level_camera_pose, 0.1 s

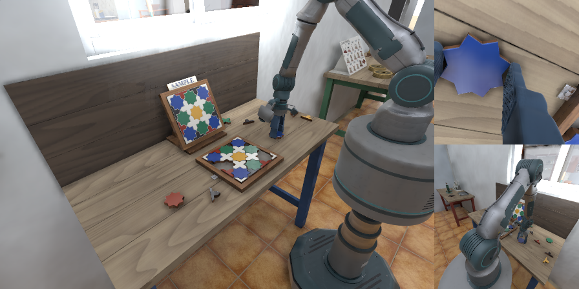R 249 588 958, -12 98 -16, -59 -19 -78, 64. Base. Camera 611, -2 55 83, 100 4 0
R562647489488598484441481422064 B500500500

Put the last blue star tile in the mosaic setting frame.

R562644489488598484441481422055
